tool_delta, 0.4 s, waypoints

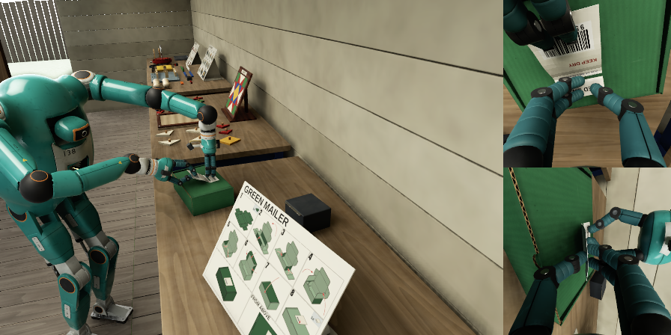R -249 607 1259, 79 42 45, 37 -91 19, 0, tips 0 -7 144, 12 6 146, -12 6 146. L -186 624 1307, -5 100 -1, -22 0 98, 8, tips 0 13 146, 12 -12 146, -12 -12 147. Base. Camera 1500, -1 42 91, 100 3 0

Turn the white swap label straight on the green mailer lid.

R500500499501500500500t500506497i500497498m500495498 L494480498500502500501t500500499i500500501m500500500 B500500500
